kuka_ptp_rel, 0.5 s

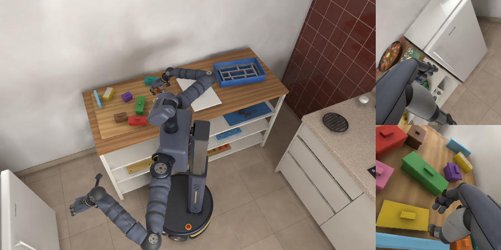R joints 83 130 -97 115 111 -45 -38, 259 -557 97, 1 -1 -100, 98 19 0, 28, tips 15 25 124, 24 68 125, 7 68 125, -10 40 66, -21 38 58. L joints 94 97 -74 127 -102 78 -140, 417 414 243, 0 0 -100, -99 -15 0, 96, tips 15 12 123, 21 -106 124, 4 -106 125, -13 -107 122, -28 -104 102. Torso joints 701. Base. Camera -132 838 1572, 7 -60 -79, -99 -12 1

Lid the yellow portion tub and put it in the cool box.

R: PTP_REL {A1 3.09, A2 -1.03, A3 -2.79, A4 0.88, A5 4.66, A6 -6.73, A7 -15.94}
R: GRIP(28.0)
R: SET_little({little_x -0.5, little_y 0.9, little_z 1.2})
L: PTP_REL {A1 0.01, A2 0.05, A3 0.02, A4 0.05, A5 0.02, A6 0.00, A7 -0.01}
